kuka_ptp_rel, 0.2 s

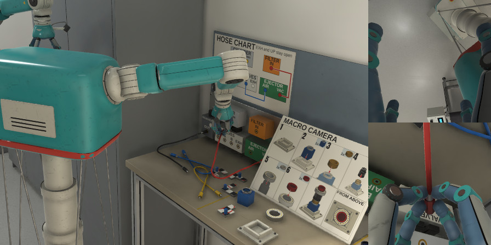R joints 73 93 -96 105 90 -51 -16, 427 -489 149, 20 0 -98, 70 70 15, 13, tips 0 -12 121, 11 0 121, 0 15 122, -14 0 123. L joints 99 62 -46 133 -50 102 11, 239 179 428, 0 0 -100, 0 -100 0, 126, tips 0 73 123, 73 0 123, 0 -73 123, -73 0 123. Torso joints 555. Camera -1181 -843 835, 88 28 -37, 32 -95 3

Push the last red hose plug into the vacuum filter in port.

R: PTP_REL {A1 -0.55, A2 3.03, A3 0.16, A4 -0.33, A5 -0.93, A6 -0.86, A7 8.60}
R: GRIP(0.0)
